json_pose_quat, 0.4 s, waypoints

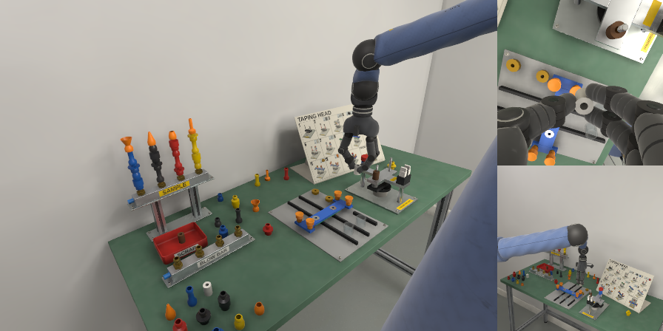R 740 -393 1029, 0 0 -100, -87 -50 0, 8, tips 0 -15 177, 15 15 178, -15 16 179. Base. Camera 40 272 1495, 84 -32 -44, -39 -92 -7
{"arm": {"position": [0.740, -0.393, 1.029], "rotation": [0.001, -0.866, 0.500, 0.001], "gripper": 0.008, "thumb": [0.000, -0.015, 0.177], "index": [0.015, 0.015, 0.178], "middle": [-0.015, 0.016, 0.179]}, "base": [0.000, 0.000, 0.000]}

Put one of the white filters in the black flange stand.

{"arm": {"position": [0.764, -0.554, 1.039], "rotation": [-0.001, -0.797, 0.603, -0.001], "gripper": 0.000, "thumb": [0.000, -0.006, 0.174], "index": [0.015, 0.010, 0.176], "middle": [-0.015, 0.007, 0.176]}}
